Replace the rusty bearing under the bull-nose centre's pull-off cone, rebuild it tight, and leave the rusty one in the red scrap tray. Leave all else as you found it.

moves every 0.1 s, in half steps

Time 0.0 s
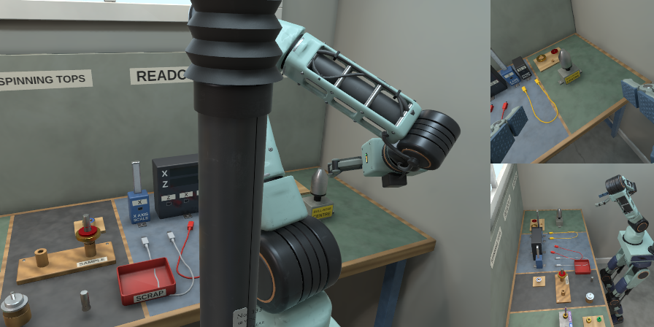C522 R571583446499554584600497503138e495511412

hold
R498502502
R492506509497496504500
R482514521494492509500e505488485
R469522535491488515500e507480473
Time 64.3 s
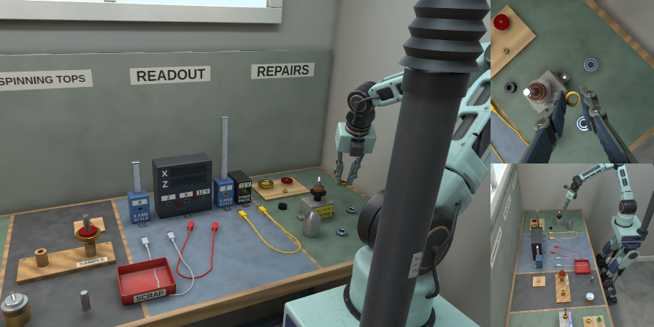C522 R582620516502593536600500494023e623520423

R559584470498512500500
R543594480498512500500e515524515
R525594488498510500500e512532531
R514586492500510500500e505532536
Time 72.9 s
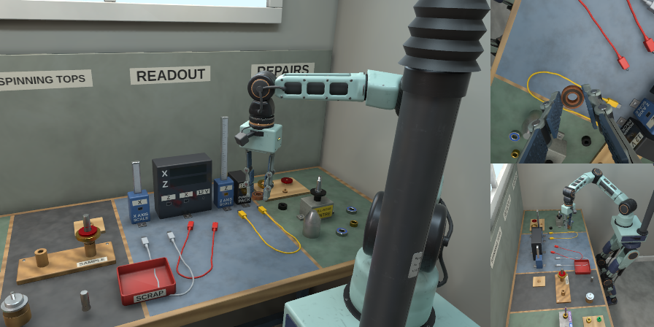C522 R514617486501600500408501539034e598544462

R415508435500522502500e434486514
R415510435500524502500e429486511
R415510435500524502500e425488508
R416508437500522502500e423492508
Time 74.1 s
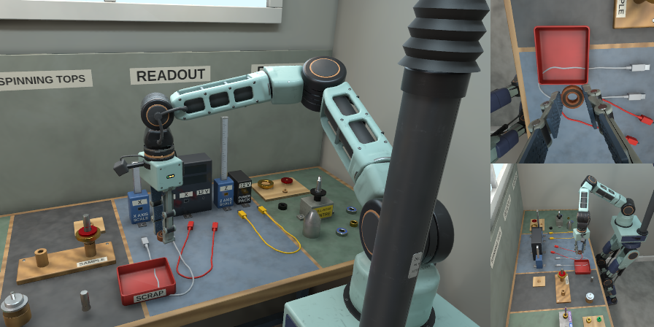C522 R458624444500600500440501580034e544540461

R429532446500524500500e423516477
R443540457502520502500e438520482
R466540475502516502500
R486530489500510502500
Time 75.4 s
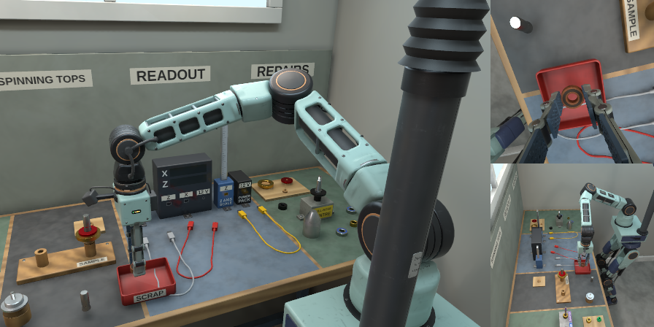C522 R447640434500600500455500589034e529547458

R508550501
R502538500
R500526500
R500516500
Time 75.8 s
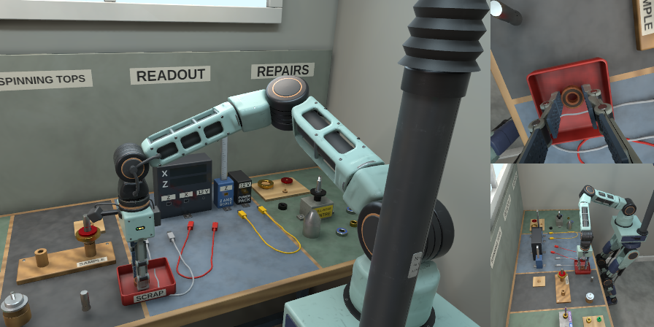C522 R448649435500600500455500589033e529550459

R500508500
R500502500
hold
hold
R500502500500500500510
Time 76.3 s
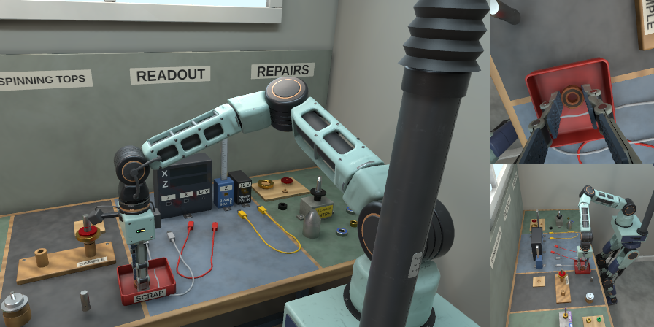C522 R449649435500600500455500589033e528551459

hold
hold
hold
hold
hold
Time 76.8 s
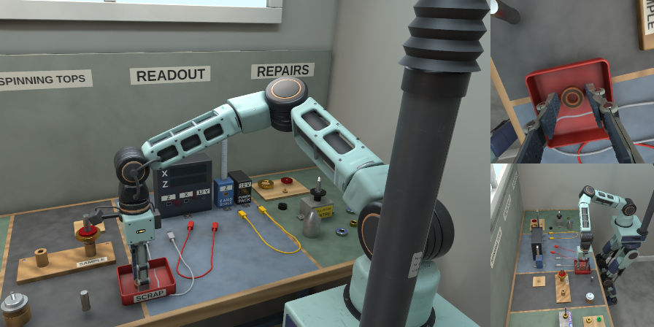C522 R449650435500600500455500589044e528551459

R500480500
R502458500500502500500
R507436505500506500500
R518426512500510500500e531462498
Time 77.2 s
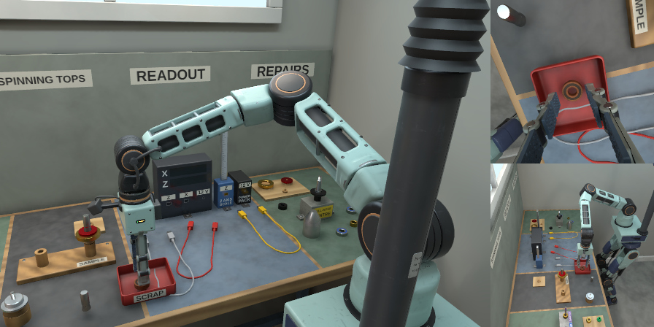C522 R449642435500600500457500590044e531546458

R543434529500520500500e558460507
R570452548500528500503e579460513
R584468559500530500500e591464513
R588482560498528500500
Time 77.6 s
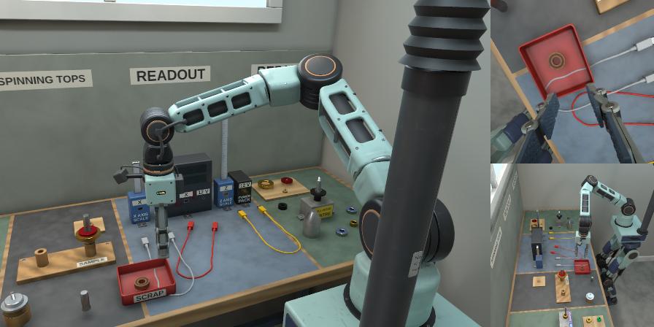C522 R462630444499600500474499597047e547537460

R590490560498526498500
R590490560500526498500
R590490560500526498500
R590490560500524498503e585488494
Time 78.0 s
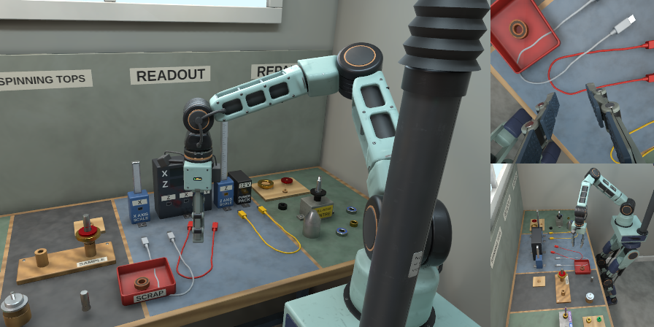C522 R482628457499600500494500600047e567532460

R590490562498524498500
R590492560498526500503
R590492560500526500500
R590490560500524498500
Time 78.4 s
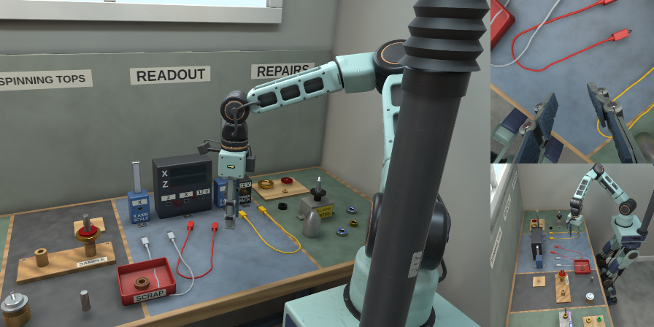C522 R502626471499600500513501599051e586530457

R590490562500524498500
R588492562500526498500e561498477
R590492560500526498500e559502477
R590490560500524498503e554502476
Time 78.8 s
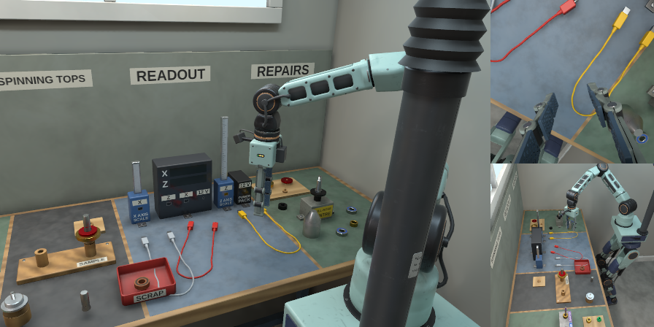C522 R521624484499600500532501595051e600529451

R590490560500524498500e547500476
R590490560500526498503e543502478
R590492560500526498500
R590492560500526498500
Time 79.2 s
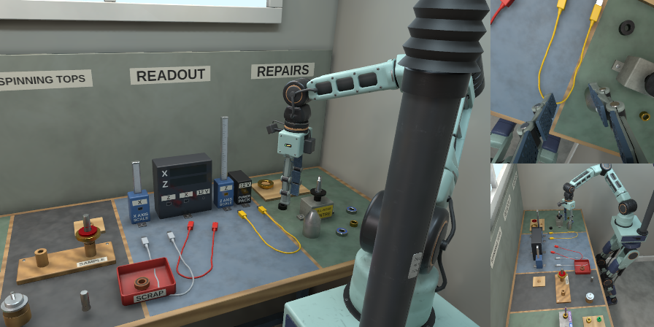C522 R541622497500600499549501587055e610530446

R588490560500524500500
R590490560502524500500
R590490562502524498500
R590492562500526498500
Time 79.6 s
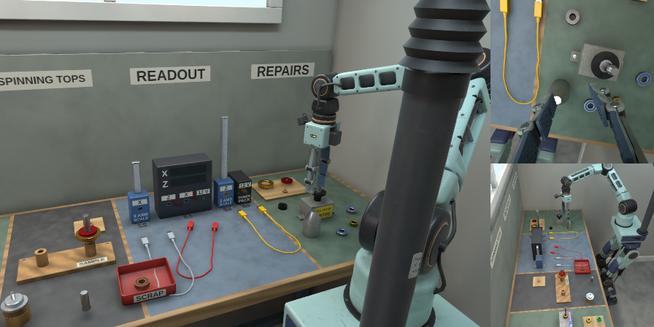C522 R560619511499600500564501576055e615532444

R590492560500526498500e517520505
R588494560500524498500
R590500560502528498500
R586514559502530498500
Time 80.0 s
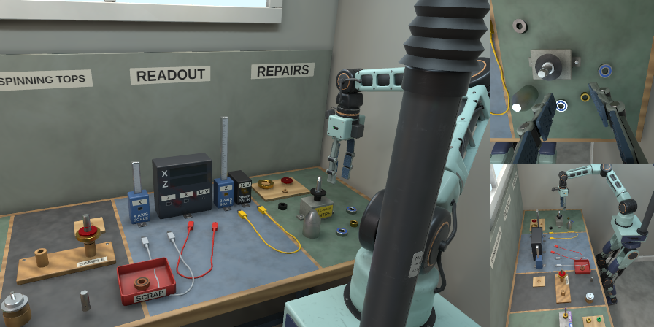C522 R580618524499600499578501562055e618536446

R578542551502532498500
R563568543500534498500
R539580528500532498500
R520580514502526498500
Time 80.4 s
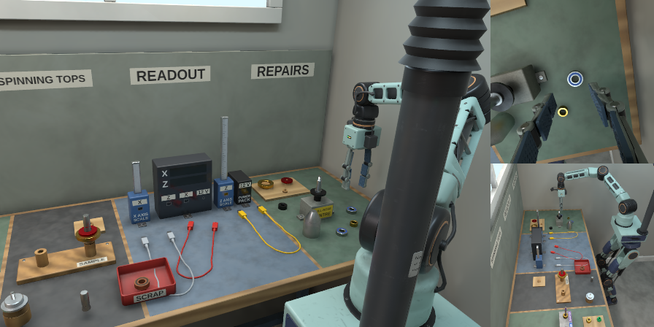C522 R594631533500600499591501541055e619545451

R505564505502516498500
R500542502502510500500
R498522502
hold
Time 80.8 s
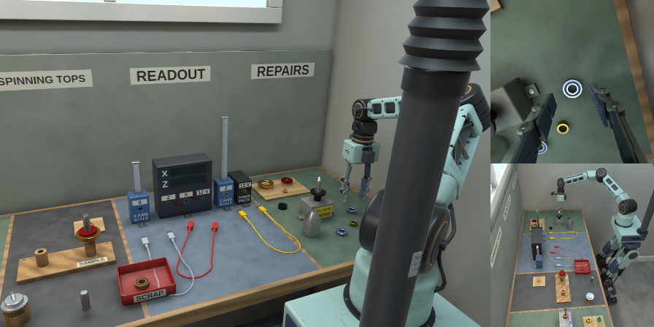C522 R594641534499600500595501533055e620550452

hold
hold
R500518500
R500538500
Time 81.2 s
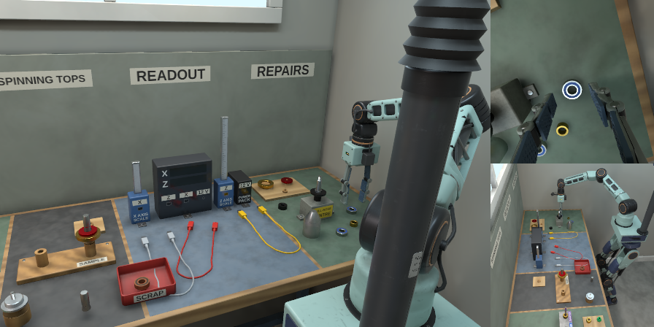C522 R595644534500600500594500533055e620550452

R498546500
R498538500500500500468
R500522500
R500510500
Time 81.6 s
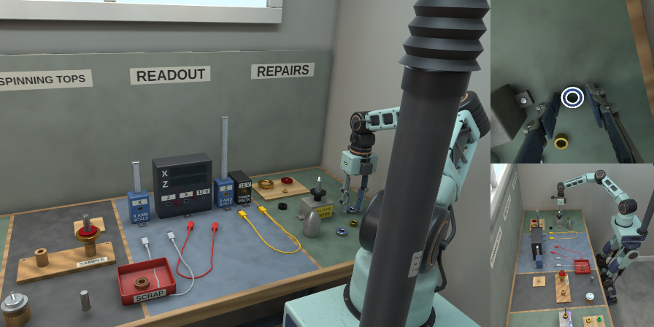C522 R594650534500600500594500533038e620554454

hold
hold
R500484500500498500500
R500464500500494500500
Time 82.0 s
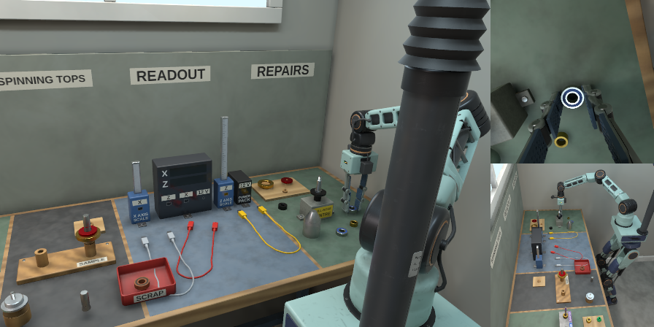C522 R594648534500600500594500534034e620553454

R500440500500486500500e500478490
R498424500500478500500e500474488
R490408498498468500500e494468489
R481402494498462500500
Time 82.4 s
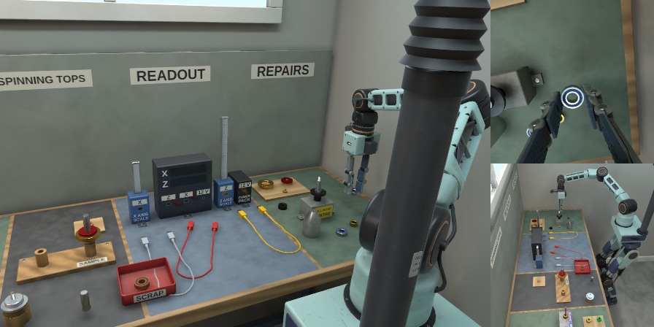C522 R593631534500600500586500552034e620547451

R461408491500462500500
R442420485500462500500
R422440481500462500500
R411462477498464500500
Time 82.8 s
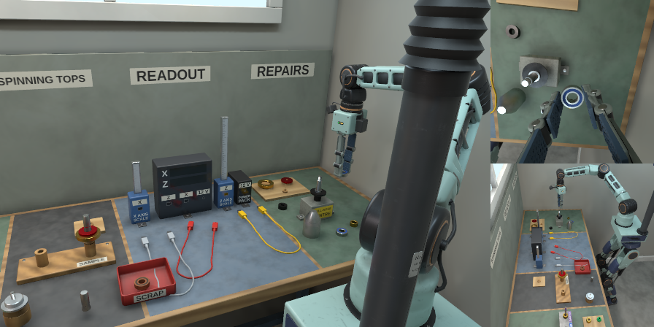C522 R579615530500600501568499574034e616539449

R413478477498466500500
R422490481500468502500
R446500486500478502500
R467508492500488502500
